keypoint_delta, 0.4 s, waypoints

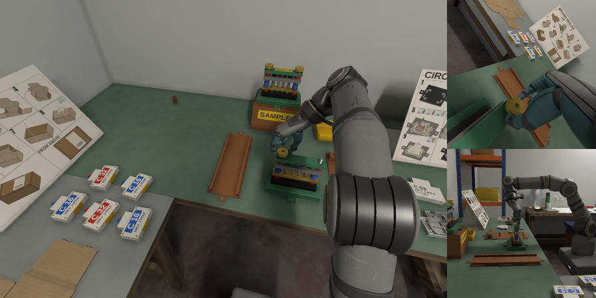R 163 409 423, 0 100 0, -100 0 -2, 18, tips 13 18 105, 12 61 106, 5 37 62. Base. Camera 1344, 0 69 73, 100 0 0

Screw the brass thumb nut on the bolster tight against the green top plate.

R500500501482500489521501508t501507499i501490498m500500499 B500500500
